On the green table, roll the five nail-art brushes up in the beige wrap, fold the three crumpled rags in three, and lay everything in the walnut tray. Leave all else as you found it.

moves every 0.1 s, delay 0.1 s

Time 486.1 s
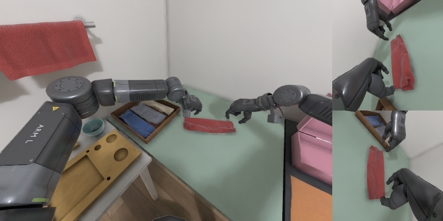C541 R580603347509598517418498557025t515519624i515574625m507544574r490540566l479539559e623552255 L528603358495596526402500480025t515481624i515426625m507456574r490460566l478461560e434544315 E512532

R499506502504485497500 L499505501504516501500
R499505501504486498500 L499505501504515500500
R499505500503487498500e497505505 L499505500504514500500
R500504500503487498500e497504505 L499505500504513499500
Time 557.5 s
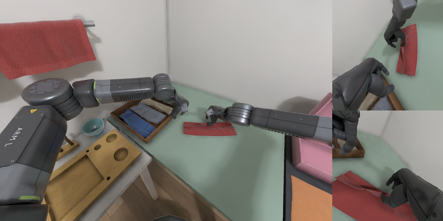C541 R553613356485598515503485599018t515524624i515570625m506543574r490540566l478539560e612548269 L511599353488599509418495443018t515476624i515430626m506457574r490460566l479461559e423542312 E512532

R486500500500499500500 L494499498506518501500
R487499501500499500500 L495499498506518501500
R487499501 L495498498506517500500
R487498501500499500500 L495498499506517500500
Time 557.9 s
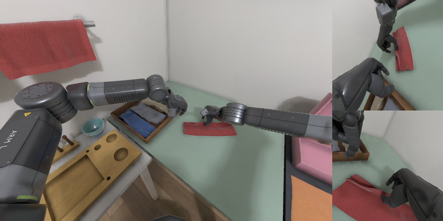C541 R547613357485598515501485599018t515524624i515570625m506543574r490540566l478539560e610548271 L509598353490597520406498465018t515476624i515430626m506457574r490460566l479461559e418544311 E512532

R488499501 L494499498506516500500e491503497
R489499501500498500500 L495500498505515500500
R490499501 L495499498505514500500
R491499500 L496500498505513500500
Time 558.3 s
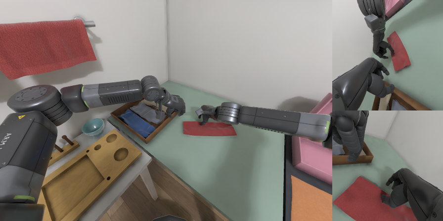C541 R543613358485598515499485599018t515524624i515570625m506543574r490540566l478539560e607548274 L507598353496595530401500487018t515476624i515430626m506457574r490460566l479461559e413546309 E512532

R491499500500499500500 L497499499505513500500
R492499500 L497500499504511500500
R493499500 L498499499503510500500
R495499500500499500500e496498503 L498500498503509500500
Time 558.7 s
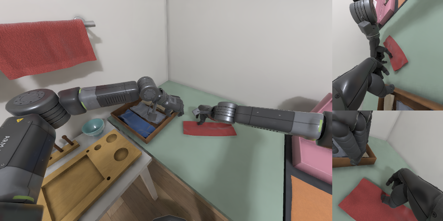C541 R539613358485598514498485599018t515524624i515570625m506543574r490540566l478539560e605548276 L507599353501593536400500503018t515476624i515430626m506457574r490460566l479461559e411549309 E512532

Re497497502 L498499499
L499499499
hold
L500499499500500500500
L500499499
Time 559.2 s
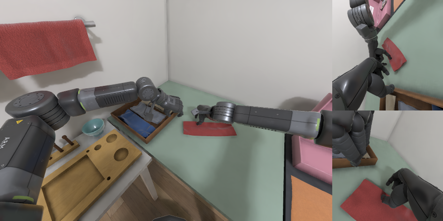C541 R539614358485598514498485599018t515524624i515570625m506543574r490540566l478539560e604547276 L506599353503593537400500508018t515476624i515430626m506457574r490460566l479461559e410549308 E512532

hold
hold
hold
L501499498
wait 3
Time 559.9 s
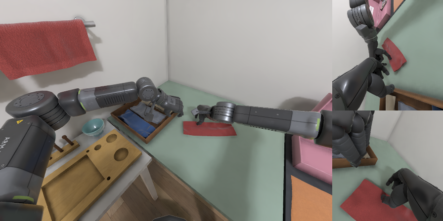C541 R539614358485598514498485599018t515524624i515570625m506543574r490540566l478539560e604547276 L506599353503593537400500508018t515476624i515430626m506457574r490460566l479461559e410549308 E512532

R500496499t500497500i500503500 L500499499t500503501i500497500
R500492499t500495500i500505500 Lt500505501i500495500
R500488499 Lt500504500
R500486499
R502488499500499500500
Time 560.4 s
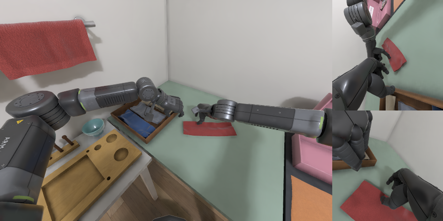C541 R539611358485598514498485599024t515520624i515575626m506544574r490540566l478539560e604546276 L506599353503593537400500508024t515481625i515426626m506457574r490460566l479461559e410549308 E512532

R503491499499498499500
R505494498498497499500
R506494498498496498500
R508494498498495498500
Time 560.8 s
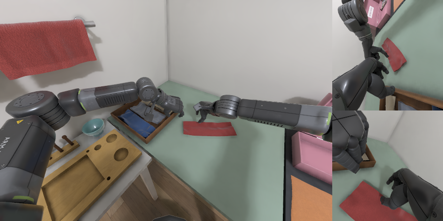C541 R540607358485598512494487599025t515519624i515575626m506544574r490540566l478539560e605543275 L506599353503593537400500508025t515481624i515425626m506457574r490460566l479461559e410550308 E512532

R509493498498494498500
R510493498498492497500e502490496
R511493497498491497500
R512493496498490497500
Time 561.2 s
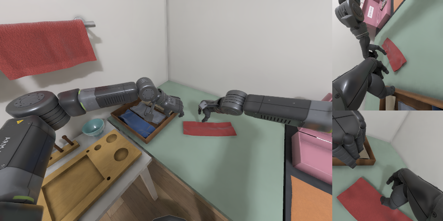C541 R544606357488599508483490598025t515519624i515575626m506544574r490540566l478539560e607540273 L507599353503593537400500508025t515481624i515425626m506457574r490460566l479461559e410550309 E512532

R514494495498490497500
R515494495499489496500 L503499499
R516495494499488495500 L505500498
R518495493500486495500 L507500497
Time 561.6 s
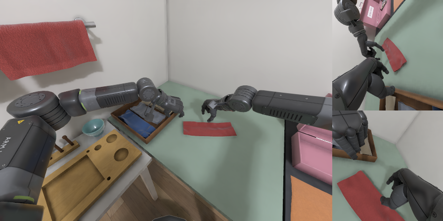C541 R549604356492600505471493595025t515519624i515575626m506544574r490540566l478539560e609539271 L507599353503593537400500508025t515481624i515425626m506457574r490460566l479461559e411550309 E512532

R519495493500486495500 L508500496
R520496492500485495500 L509500496
R520497492501484495500 L510501496
R520498492501483495500 L510502496
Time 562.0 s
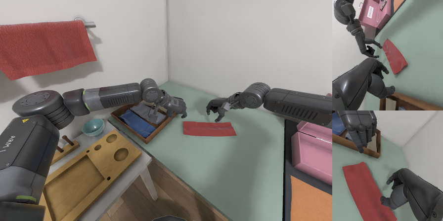C541 R557603353498600504452496588025t515519624i515575626m506544574r490540566l478539560e613541267 L510600352503593537400500508025t515481624i515425626m506457574r490460566l479461559e413550310 E512532

R519498492502483495500 L511502496
R519500491503483495500e509507491 L511502496
R520500491503482495500 L510502496500499500500e510498504
R518500492503482495500 L510503495e509497503
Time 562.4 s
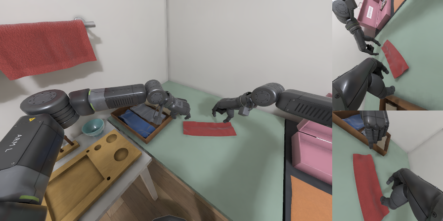C541 R566602350504600507431497572025t515519624i515575626m506544574r490540566l478539560e618544262 L515601350503593537400500508025t515481624i515425626m506457574r490460566l479461559e417550311 E512532

R517500492504482496500 L510503495
R515503492504483496500 L509505496
R515503493504483496500 L509505496
R512503494504483497500 L509504497
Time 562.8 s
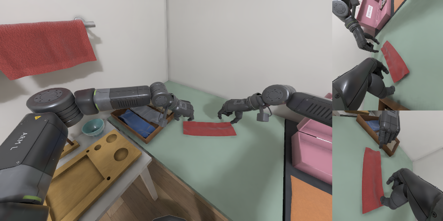C541 R572603348506599513418498557025t515519624i515575626m506544574r490540566l478539560e620548259 L519603349502593537400500507025t515481624i515425626m506457574r490460566l479461559e419549312 E512532

R510504494505483497500 L508505497
R509504494505484497500 L507505497
R507504495504485498500 L507505496
R506504496504485499500 L506504497500499500500
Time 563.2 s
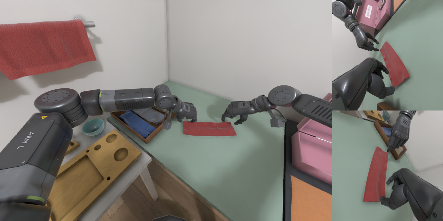C541 R576605346506598521407498537025t515519624i515575626m506544574r490540566l478539560e622552257 L522605348502593537400500507025t515481624i515425626m506457574r490460566l479461559e422550313 E512532

R505505497504486499500 L505505497
R503504498504487498500 L504505497
R502503498503488499500 L503505498
R500503498503489499500e498503503 L502503498
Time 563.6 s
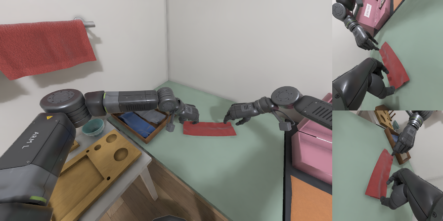C541 R578607346503596527402498518025t515519624i515575626m506544574r490540566l478539560e622555257 L524607348502593537400500506025t515481624i515425626m506457574r490460566l479461559e424551314 E512532

R500503498503491500500 L502502498
R499501499 L501501498
R499500499501498500500
hold
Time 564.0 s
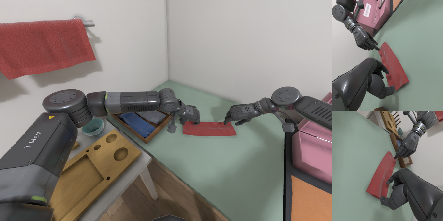C541 R578608345500595530400498508025t515519624i515575626m506544574r490540566l478539560e621556257 L525608347502593537400500506025t515481624i515425626m506457574r490460566l479461559e425552314 E512532

hold
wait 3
L498499500
hold
hold
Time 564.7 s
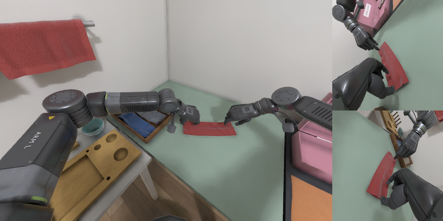C541 R578608345501595530400498508025t515519624i515575626m506544574r490540566l478539560e621556258 L525608347502593537400500506025t515481624i515425626m506457574r490460566l479461559e425552314 E512532

L499498500
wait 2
R496507500 L501507500
R494515501 L503515501e506506501
R495518501 L502519500
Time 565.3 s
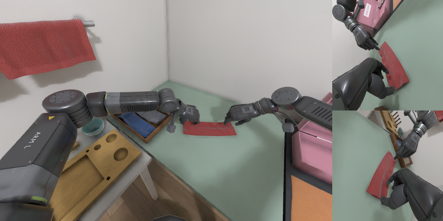C541 R578610345501595530400498508025t515519624i515575626m506544574r490540566l478539560e621558258 L525610348502593537400500506025t515481624i515425626m506457574r490460566l479461559e426553314 E512532

R498514500 L501514500
R499509499 L499510499
R499504499 L499504499
R499501499 L499502499
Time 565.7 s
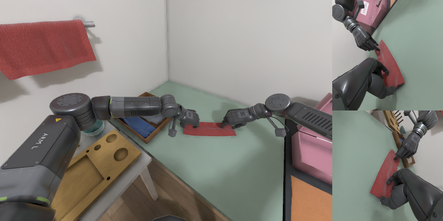C541 R577616346501595530400498508025t515519624i515575626m506544574r490540566l478539560e620560259 L526616348502593537400500506025t515481624i515425626m506457574r490460566l479461559e427556314 E512532

R499501499 L499502499
R499501499
Rt500499501
hold
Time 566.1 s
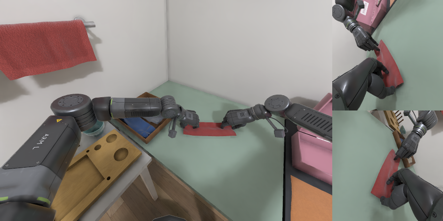C541 R577616346501595531400498508025t515519624i515575625m506544574r490540566l478539560e621560259 L526616348502593537400500506025t515481624i515425626m506457574r490460566l479461559e427556315 E512532

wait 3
Li500500499
Rt500506500i500495500 Lt500494500i500506500
R498501500 Li500505500
Ri500495500 L500500499
R497501499t501506500i500494500 L500500499t500496500i500506500
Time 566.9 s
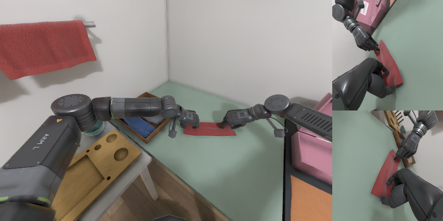C541 R577616346501595530400498508020t514523625i515572626m506543574r490540566l478539560e620560259 L526616348502593537400500506019t515477624i515428626m506457574r490460566l479461559e427556315 E512532

Rt501506500i500494500 L500500499t500496500i500506500
R497501499t501506500i500494500 L500500499i500506500
Rt501506500i500493500 Lt501496500i501508499
Rt502506499i501492499 L500501500t501496500i501508499
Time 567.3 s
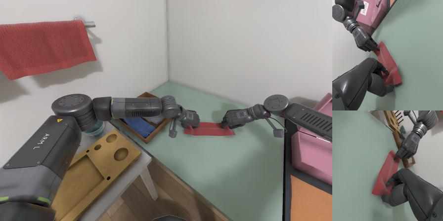C541 R577616346501595531400498508013t514527625i515568626m506543574r490540566l478539560e620560259 L527616348502593537400500507015t514473624i514431626m506457574r490460566l479461559e428556315 E512532

R498501499t501506499i501492499 L500501500t501496500i501508499
R498501499t501506499i501491499 L501500499t500496500
R498501499i500497499 Lt500496500i501506500
Rt500503500 L500500499t500496500i501506500
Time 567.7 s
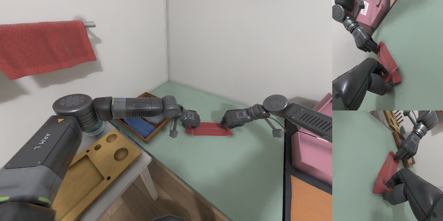C541 R576616346500595531400498508004t515535624i515563626m506544574r490540566l478539560e620560259 L527616348502593537400500506007t515469624i515437626m506457574r490460566l479461559e428556315 E512532

R499501499t500503500 L500501499t500495500i501507500
R498501499 L500501499t500495500i501508499
Rt500503500 L500501499t500495500i501509499
R498501499t500504500i500499500 Lt500495500i501509499
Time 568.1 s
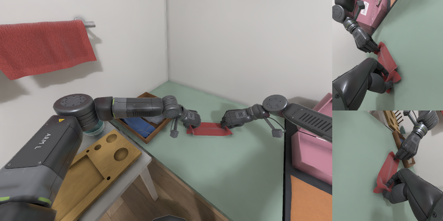C541 R575616346500595531400498508001t515537624i515563626m506544575r490540566l478539560e620560260 L528616348503593537400500506001t515464625i515440627m506457574r490460566l479461559e429556315 E512532

R498501499 L500501499t501495500i501504499
R497501499t501504500 Lt501494500i501503499
R497501499t501505500 L500501499t500492499i500502498
R497501499t501506500 L500501499t501492497i502510497
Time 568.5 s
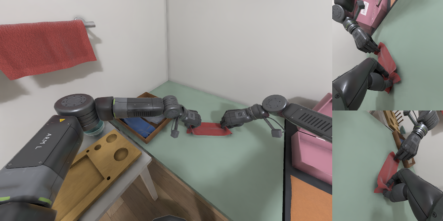C541 R575616346500595531400498508000t514539625i515563626m506544575r490540566l478539560e620560260 L528616348502593537400500506000t515462626i516444627m506457574r490460566l479461559e429556315 E512532

R497501499t501507500 Lt501489496i502516495m500500498r500499498l500500498
L501501499t501487495i503519494m500500497r500500497
R497501499t502505498i501495499 Lt501486495m500500497l501500497
Rt502510496i502488497m500500497r500500498l500500498 L500501499m500500497r500500497
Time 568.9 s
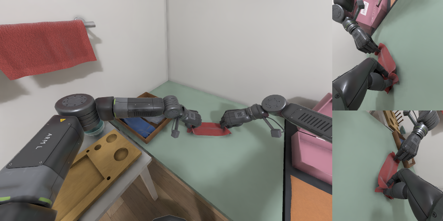C541 R574616346500595531400498508000t514543626i515563626m506544574r490540566l478539560e620560260 L529616348502593537400500506000t515461625i516445627m506457572r490460564l479461558e430556315 E512532

R497501500t502514495i502485496r500500497l501500497 L500501499m500500497r500500497l501499498
R497501500m500500497 L501501499m500500497l500500498
Rm500500497r500500497l501501497 Lm500500497r500500497l500500498
R498501499m500500497r500500497 L501501499m500500497l500500498
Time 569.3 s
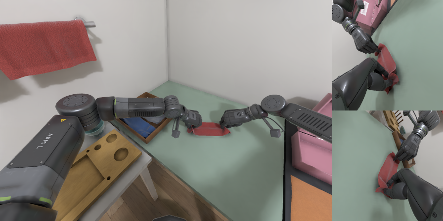C541 R574616346500595530400498508000t513544625i515560626m506544571r490540563l479539557e620560260 L529616348502593537400500506000t515461625i516445626m506457568r490460561l479460555e430556315 E512532

R498501499m500500497l500500498 Lm500500497r500499497l500499498
Rm500500497r500500497l500500498 Lm500500497l500499498
Rm500500497l500500498 Lr500499498
Rm500500497r500501497l500501498 Lm500499498r500499498l500499499
Rm500500497l500501498 Ll500499499
Rm500500497r500501498 Lm500499499r499499499
